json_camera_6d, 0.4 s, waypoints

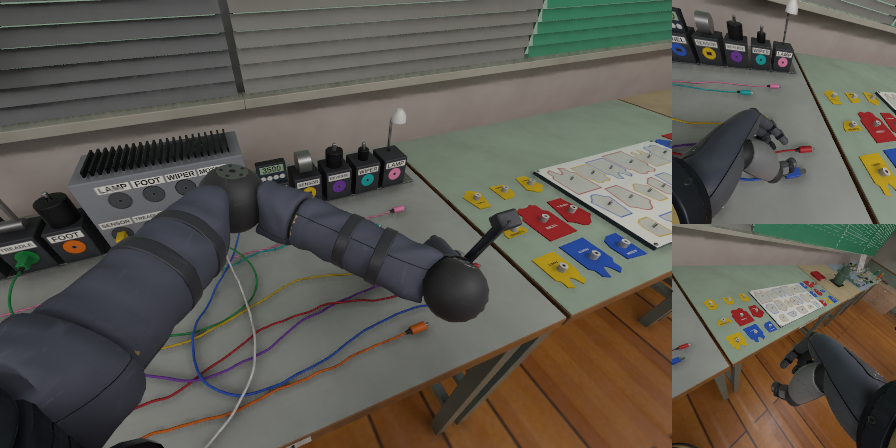R 489 54 245, -20 60 77, 64 -51 57, 13, tips 15 27 125, 15 67 126, 7 43 74, -10 40 66, -22 39 60. L 229 76 556, 67 33 66, 47 51 -72, 13, tips 15 -27 124, 15 -66 126, 6 -44 74, -10 -40 66, -21 -39 59. Base. Head 20 43. Camera 1296, 0 -74 -68
{"right": {"position": [0.489, 0.054, 0.245], "rotation": [-0.738, -0.611, 0.285, 0.644, -0.514, 0.567], "gripper": 0.013, "thumb": [0.015, 0.027, 0.125], "index": [0.015, 0.067, 0.126], "middle": [0.007, 0.043, 0.074], "ring": [-0.010, 0.040, 0.066], "little": [-0.022, 0.039, 0.060]}, "left": {"position": [0.229, 0.076, 0.556], "rotation": [0.577, -0.795, -0.188, 0.465, 0.509, -0.724], "gripper": 0.013, "thumb": [0.015, -0.027, 0.124], "index": [0.015, -0.066, 0.126], "middle": [0.006, -0.044, 0.074], "ring": [-0.010, -0.040, 0.066], "little": [-0.021, -0.039, 0.059]}, "base": [0.000, 0.000, 0.000], "head": [0.349, 0.742]}

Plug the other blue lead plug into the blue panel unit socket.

{"right": {"position": [0.488, 0.055, 0.245], "rotation": [-0.738, -0.611, 0.285, 0.644, -0.514, 0.567], "gripper": 0.013, "thumb": [0.015, 0.028, 0.124], "index": [0.015, 0.066, 0.125], "middle": [0.007, 0.043, 0.074], "ring": [-0.010, 0.040, 0.066], "little": [-0.021, 0.039, 0.060]}, "left": {"position": [0.250, 0.104, 0.554], "rotation": [0.711, -0.668, -0.222, 0.374, 0.626, -0.685], "gripper": 0.013, "thumb": [0.015, -0.027, 0.124], "index": [0.015, -0.067, 0.126], "middle": [0.006, -0.043, 0.073], "ring": [-0.010, -0.040, 0.066], "little": [-0.022, -0.039, 0.059]}, "base": [0.000, 0.000, 0.000], "head": [0.349, 0.742]}
